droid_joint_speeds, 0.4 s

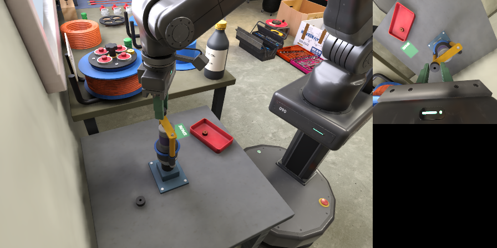R joints 12 44 75 0 61 -144, 589 -183 909, 0 0 -100, 75 66 0, 28. Torso joints 429. Base. Camera 818 179 1265, -47 -55 -69, -78 62 4

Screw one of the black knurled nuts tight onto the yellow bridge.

[0.00, 0.00, 0.01, 0.00, -0.03, 0.28, 1.00, 0.000, 0.000, 0.000, 0.000]
